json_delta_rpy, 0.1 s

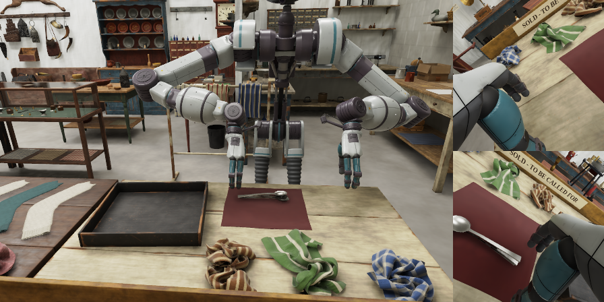R 500 -189 874, 0 -1 -100, 100 -2 0, 96, tips 22 2 153, 30 117 154, 6 119 154. L 521 214 904, 0 0 -100, -100 0 0, 93, tips 22 -4 153, 29 -118 154, 5 -118 154. Base. Camera 1575 -107 1402, -93 -11 -36, -11 99 -2

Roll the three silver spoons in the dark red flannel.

{"right": {"position": {"x": -0.7, "y": -0.4, "z": -0.7}, "grip": 0.65, "thumb": {"thumb_x": 0.1, "thumb_y": 3.2, "thumb_z": -0.1}, "index": {"index_x": 0.0, "index_y": -3.4, "index_z": -0.3}, "middle": {"middle_x": 0.0, "middle_y": -3.1, "middle_z": -0.2}}, "left": {"position": {"x": -2.7, "y": -9.6, "z": -1.9}, "grip": 0.63, "thumb": {"thumb_x": 0.0, "thumb_y": -3.1, "thumb_z": 0.0}, "index": {"index_x": 0.0, "index_y": 3.6, "index_z": -0.2}, "middle": {"middle_x": 0.0, "middle_y": 3.7, "middle_z": 0.2}}}
